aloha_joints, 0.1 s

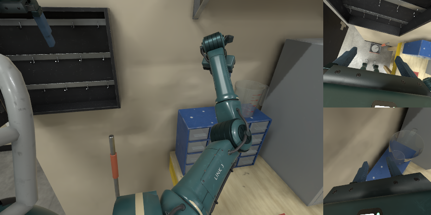R joints 100 53 -50 59 -145 97 27, 568 -598 184, 48 -53 -70, -70 -72 6, 52. L joints 163 1 -119 50 -37 103 -137, 399 26 358, 42 0 -91, 0 -100 0, 110. Torso joints 508. Camera -64 -220 418, 85 -16 -50, -18 -98 1
[2.849, 0.009, -2.081, 0.880, -0.641, 1.800, -2.386, 1.00, 1.738, 0.923, -0.866, 1.034, -2.533, 1.694, 0.479, 0.47, 0.508]

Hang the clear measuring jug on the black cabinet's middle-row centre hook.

[2.849, 0.011, -2.081, 0.881, -0.642, 1.800, -2.386, 1.00, 1.725, 0.960, -0.874, 1.015, -2.565, 1.636, 0.484, 0.45, 0.508]
